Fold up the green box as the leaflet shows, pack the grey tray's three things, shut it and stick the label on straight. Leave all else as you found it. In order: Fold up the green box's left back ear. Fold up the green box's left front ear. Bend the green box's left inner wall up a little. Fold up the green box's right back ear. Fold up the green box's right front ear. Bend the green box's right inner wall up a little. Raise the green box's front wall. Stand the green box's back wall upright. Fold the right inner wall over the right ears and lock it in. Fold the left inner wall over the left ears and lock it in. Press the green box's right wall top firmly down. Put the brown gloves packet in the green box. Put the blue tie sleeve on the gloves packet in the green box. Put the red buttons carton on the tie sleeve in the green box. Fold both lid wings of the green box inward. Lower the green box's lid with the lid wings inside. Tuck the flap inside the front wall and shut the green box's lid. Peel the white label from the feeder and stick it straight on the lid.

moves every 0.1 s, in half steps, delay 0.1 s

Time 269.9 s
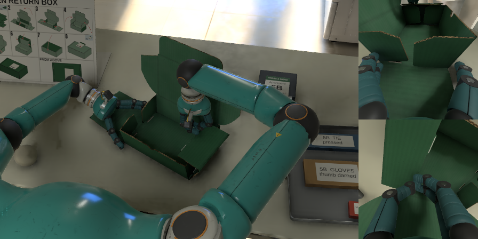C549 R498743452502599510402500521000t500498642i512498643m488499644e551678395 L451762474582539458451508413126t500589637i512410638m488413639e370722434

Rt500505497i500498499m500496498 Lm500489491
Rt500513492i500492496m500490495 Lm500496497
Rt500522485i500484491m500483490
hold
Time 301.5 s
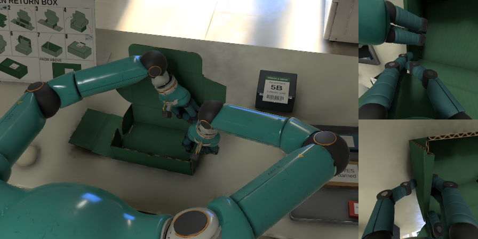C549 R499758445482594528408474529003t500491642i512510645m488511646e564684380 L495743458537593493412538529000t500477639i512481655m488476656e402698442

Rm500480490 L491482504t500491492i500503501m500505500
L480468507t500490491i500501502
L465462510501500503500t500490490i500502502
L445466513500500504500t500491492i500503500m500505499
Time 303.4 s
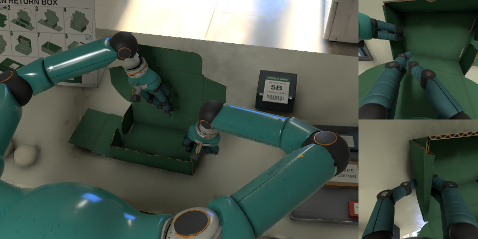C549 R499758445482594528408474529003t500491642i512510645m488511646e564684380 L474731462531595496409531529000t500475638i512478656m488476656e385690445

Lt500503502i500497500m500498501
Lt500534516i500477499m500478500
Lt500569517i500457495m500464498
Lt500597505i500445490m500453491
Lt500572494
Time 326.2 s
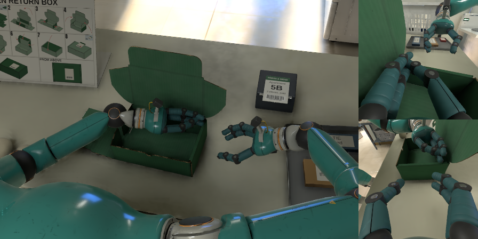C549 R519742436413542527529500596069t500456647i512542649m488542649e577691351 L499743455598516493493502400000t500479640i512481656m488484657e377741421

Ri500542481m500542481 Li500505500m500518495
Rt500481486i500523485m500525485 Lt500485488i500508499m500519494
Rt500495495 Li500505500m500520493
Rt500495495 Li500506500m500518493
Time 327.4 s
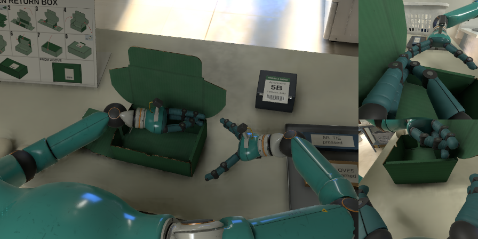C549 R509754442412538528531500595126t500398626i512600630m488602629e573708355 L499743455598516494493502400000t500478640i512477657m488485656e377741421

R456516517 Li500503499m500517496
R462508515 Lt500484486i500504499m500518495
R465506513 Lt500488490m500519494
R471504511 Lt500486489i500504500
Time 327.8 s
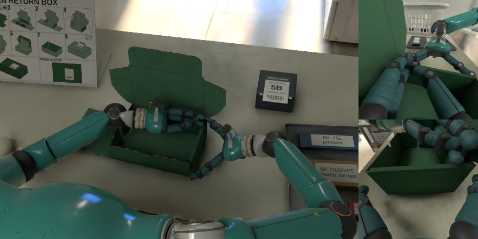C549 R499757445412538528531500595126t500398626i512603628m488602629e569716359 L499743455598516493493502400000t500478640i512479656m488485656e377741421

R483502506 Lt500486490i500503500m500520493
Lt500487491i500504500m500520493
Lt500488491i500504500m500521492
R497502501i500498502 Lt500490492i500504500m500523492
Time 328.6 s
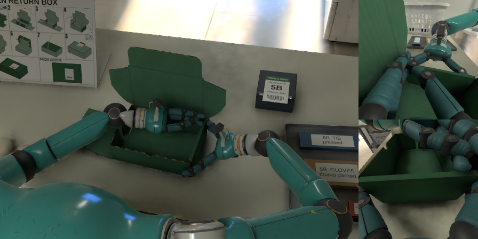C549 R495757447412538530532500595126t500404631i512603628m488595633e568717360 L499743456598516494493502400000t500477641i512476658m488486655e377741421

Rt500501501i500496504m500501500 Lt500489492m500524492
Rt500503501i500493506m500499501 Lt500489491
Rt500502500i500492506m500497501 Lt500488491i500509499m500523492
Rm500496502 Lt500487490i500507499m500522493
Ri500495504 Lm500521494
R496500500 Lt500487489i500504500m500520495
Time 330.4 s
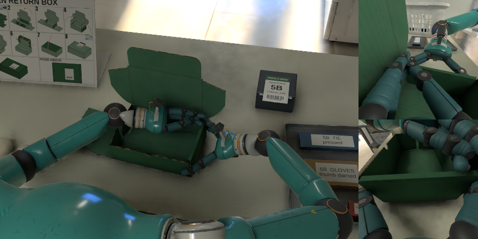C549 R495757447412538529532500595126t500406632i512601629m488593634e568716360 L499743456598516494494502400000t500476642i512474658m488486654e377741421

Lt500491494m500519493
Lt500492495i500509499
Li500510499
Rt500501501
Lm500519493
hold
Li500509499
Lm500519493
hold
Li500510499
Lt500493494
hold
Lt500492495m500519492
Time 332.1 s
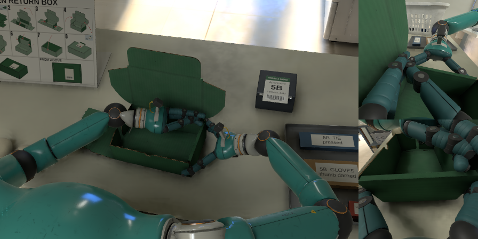C549 R495757447412538529532500595126t500405632i512601629m488593634e568717360 L499743456598516494493502400000t500475641i512474658m488486653e377741421

Ri500496503 L497518498
L497514498
L497512496t500492494
L499510497m500511496
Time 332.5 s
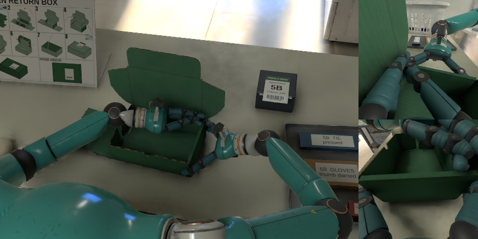C549 R495757447412538529532500595126t500405632i512600630m488592635e568717360 L499743456598517494493501400000t500475641i512474658m488486653e377741422

Lm500503498
Rt500504503 L499510497t500492494m500501498
Lt500491494m500501499
Lt500491494
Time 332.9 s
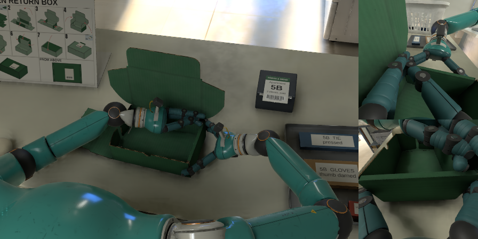C549 R495757447412538529531500595126t500406632i512599631m488592635e568716360 L499743455598518493493501400000t500474641i512474658m488485652e376740422

Ri500497502m500497501 Li500510499m500502500
L500514500t500493495
L499516502t500493495m500503501
L500520500t500493494
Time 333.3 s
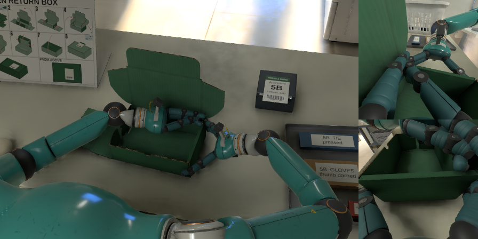C549 R495757447412538529531500595126t500406633i512599631m488591635e568716360 L499743455598518493493501400000t500474641i512474658m488484652e376740422

L500524500m500502501
L500526500t500492492m500502501
L500530500t500490491m500503501
Lm500504502
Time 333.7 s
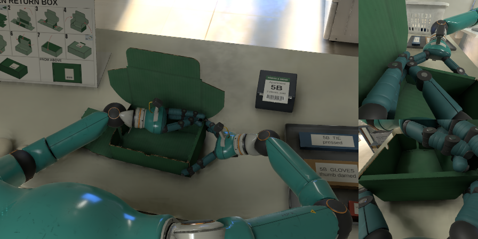C549 R495757447412538529531500595126t500406633i512599631m488591635e568716360 L498743455598517493493502400000t500475641i512474658m488485654e377741422

Lt500488489
Lm500505500
Ri500499501m500497502 Lt500487489
Lm500506498
L500526500t500488491m500507500
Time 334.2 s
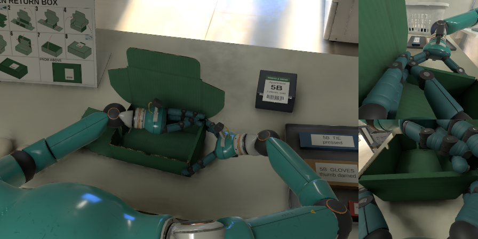C549 R495757447412538529531500595126t500406633i512599631m488591635e568717360 L498743455598516494493502400000t500476641i512475658m488485655e377741421

L500522500t500486490m500508500
L502518501t500488491
L502516501t500486489i500509499m500510498
L502512501t500488491i500508499
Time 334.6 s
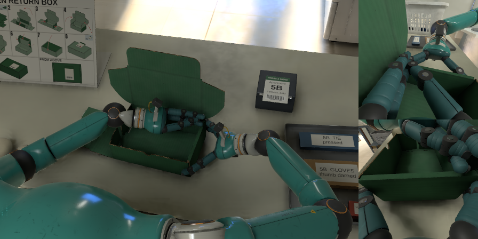C549 R495757447412538529531500595126t500407633i512600630m488591635e568717360 L498743455598517493493501400000t500477642i512476658m488485657e376741422

L502508501t500488492i500509499m500511494
L502504501e498490508
L502502501i500508499m500510495
L501500498t500489493i500508499m500504497
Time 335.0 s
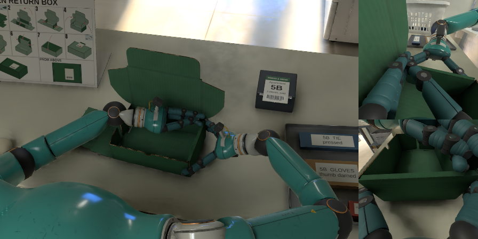C549 R495757447412538529531500595126t500407633i512599630m488591635e568716360 L498743455598519493493501400000t500476641i512476658m488486654e376740423

Lm500501498
Lt500491494i500509499m500501498
Lt500493495i500510499
L498498499
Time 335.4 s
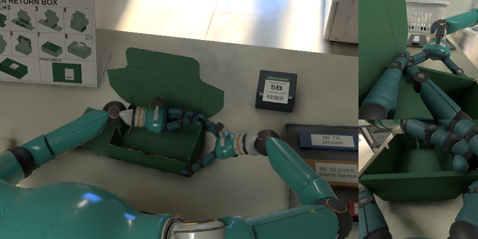C549 R495757447412538529531500595126t500407633i512599631m488590635e568716361 L498742455598519493493500400000t500474641i512474658m488484652e376739423

L491484492t500493495m500502500
Rm500497503 L478466486
L450460479t500492494m500502501
L424460471
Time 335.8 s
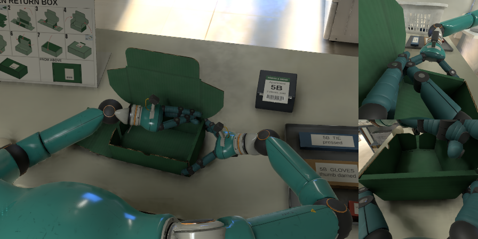C549 R495757447412538529531500595126t500407633i512599631m488591636e568716361 L495737453598519493493500400000t500474641i512474658m488484653e372737424

Rt500503502i500497501m500495502 L415460468t500492493m500502501
Ri500497502 L421464469t500491492
Rm500495502 L452478480t500490491m500502501
Rt500504503i500501500 Lt500490490
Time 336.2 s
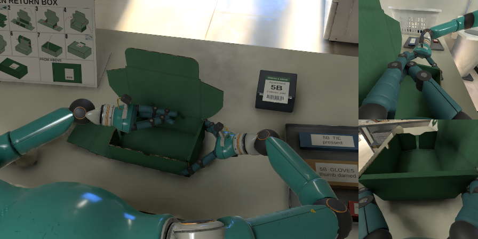C549 R495757447412538529531500595126t500407633i512597632m488589636e568716361 L477729446598519494494500400000t500475641i512475658m488484654e354734421

Lt500490491
L502502501t500489490i500509498
Lt500493495i500504499m500503499
Lt500506503i500495500m500497499
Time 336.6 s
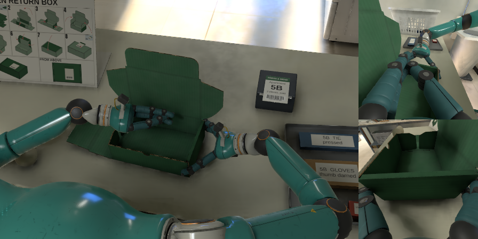C549 R495757447412538528531500595126t500407634i512599631m488589636e568716361 L477729446598519493493500400000t500475640i512476657m488484655e352733420

Lt500538515i500482500m500480500
Lt500572515i500461495m500457498
Lt500595505i500450488m500443494
Lt500571495i500462489m500454493
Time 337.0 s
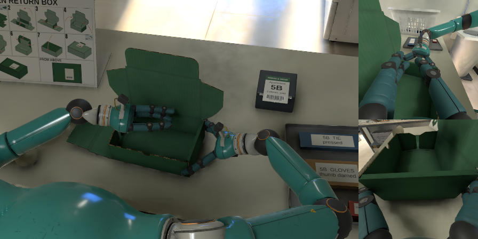C549 R495757447412538528531500595126t500407634i512599631m488589636e568716361 L477729446598519493493500400045t500519656i512453656m488462655e352733420

Lt500537491i500479493m500477494
Li500492497m500487495
Lt500509496m500494497
Ri500498501 L496500503502502501500t500501497i500506500m500500498
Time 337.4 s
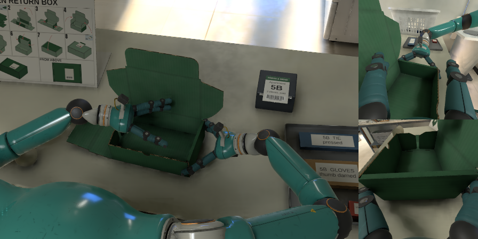C549 R495757447412538528531500595126t500407634i512599631m488589636e568716361 L477729446598519493493500400126t500571648i512423647m488427648e352733420

L479498509511508504500t500499498i500505499m500504499
L460494514519514506500t500497499m500504500
L452494516524518507500t500497499i500500498m500504500e477478503
L452494516526520508500t500497500i500501499m500505500
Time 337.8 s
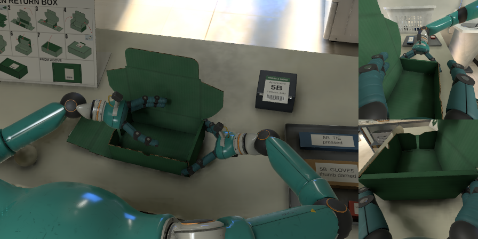C549 R495757447412538528531500595126t500407634i512597632m488589636e568716361 L471728448597523488485509402124t500571646i512431647m488430646e350732420

L452494516526520508500t500497500i500503500
L453494515524518507500t500497500i500503500m500504500
L453492515524518507500t500497500i500504500m500505500
L453492517523518508500t500497500m500505500
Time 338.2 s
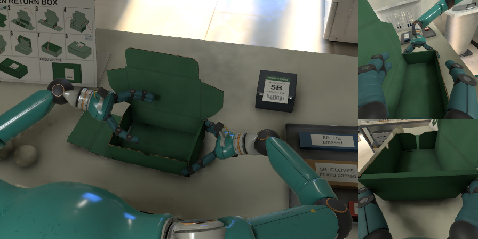C549 R495757447412538528531500595126t500407634i512597632m488589636e568716361 L460727451593531479471527408115t500567646i512433647m488436647e346727421

L453494517525518509500t500497500i500503500m500505500
L454494516526520508500i500503500m500505500
L453494515524520507500t500497499i500503499m500505500
L452494516523518508500i500503499m500505500
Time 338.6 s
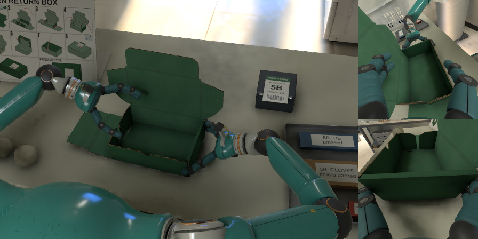C549 R495757447412538528531500595126t500407634i512597632m488589636e568716361 L449726454587541473456541420107t500563646i512438647m488442647e343722423

L453494517523518508500t500497500i500504500m500505500
Ri500501500 L456498517524518507500t500496500i500505500m500505500
L456502517526518508500t500496500i500505500m500505500
L456504517525518509500t500496500i500505500m500505500
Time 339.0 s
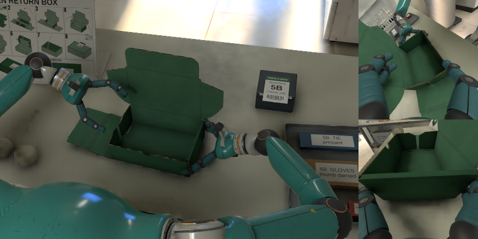C549 R495757447412538528531500595126t500407634i512599631m488589636e568716361 L439725458581551470444552436097t500559646i512442647m488447647e341717424

L458506518523520508500t500497500i500505500m500505500
L459510520523520508500t500497500i500505500m500505500
Ri500498501 L460516521526518508500t500496500i500505500m500505500
L461518520526518508500t500496500i500505500m500505500e490482501
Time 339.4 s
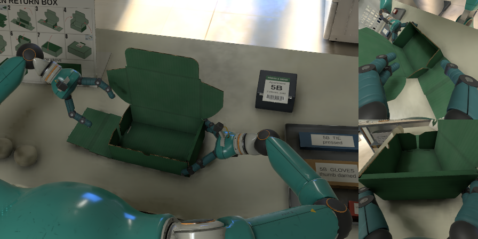C549 R495757447412538528531500595126t500407634i512599631m488589636e568716361 L429727462573562470432558455088t500556645i512448647m488453646e340713425

L461520520525518509500t500495500i500505500m500505500
L463522521525518509500t500496500i500505500m500505500
L464522523524518507500t500496500i500505500m500505500
L462522522524518507500t500496500i500505500m500505500
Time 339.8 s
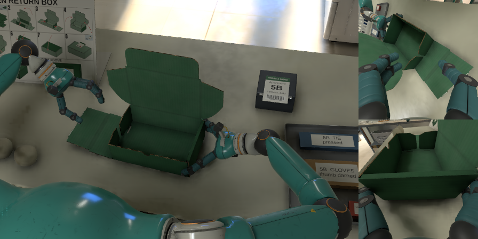C549 R495757447412538528531500595126t500407634i512598631m488589636e568716361 L419733467564572473423561480076t500550645i512454647m488459646e338710425

L463522521526518508500t500496500i500505500m500505500
L463524521525518509500t500496500i500505500m500505500
L463524521523518508500t500496500i500505500m500505500
L463522521524518507500t500496500i500505500m500505500
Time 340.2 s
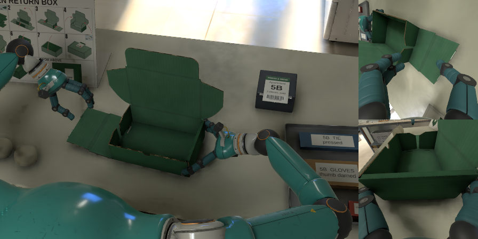C549 R495757447412538528531500595126t500407634i512598631m488589636e568716361 L412737472557579478419558499067t500546645i512459647m488464647e337709425

L463522521526518508500t500495500i500505500m500505500
L466522520523518508500t500495500i500505500m500505500
L470522517519514506500t500495500i500505500m500505500
L474522513514510503500t500495500i500505500m500505500
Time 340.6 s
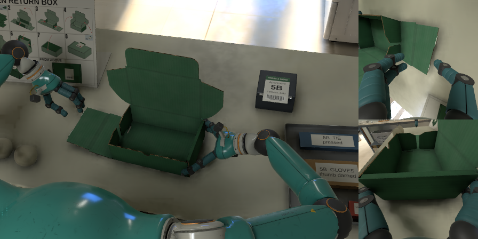C549 R495757447412538528531500595126t500407634i512598631m488589636e568716361 L404742476550585485417552521057t500541645i512465647m488469647e334708423

L480524512509508500500t500495500i500505500m500505500
L483526509505506498500t500495500i500505500m500505500
L487528507501506498500t500495500i500505500m500505500
L488530505497504496500t500495500i500505500m500505500
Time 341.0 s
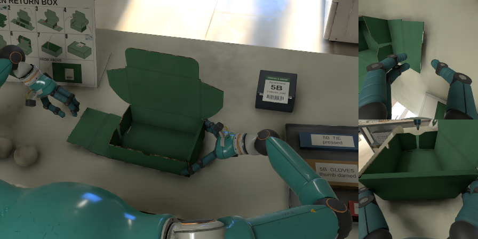C549 R495757447412538528531500595126t500407634i512598631m488589636e568716361 L399748478549586488419550529045t500535645i512470647m488475647e333709422

L493532505496500495500t500495500i500505500m500505500
L494530503496500495500t500495500i500505500m500505500
L495528502494500494500t500495500i500505500m500505500
L495528502494500494500t500495500i500505500m500505500
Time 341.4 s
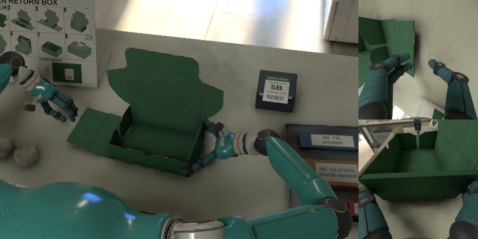C549 R495757447412538528531500595126t500407634i512598631m488589636e568716361 L397754479552584485421554528034t500529645i512476647m488481647e334712421

L495530502494500494500t500495500i500505500m500505500
L495528502496500495500t500495500i500505500m500505500
L496516503497500496500t500495500i500505500m500505500
Lt500496500i500505500m500505500
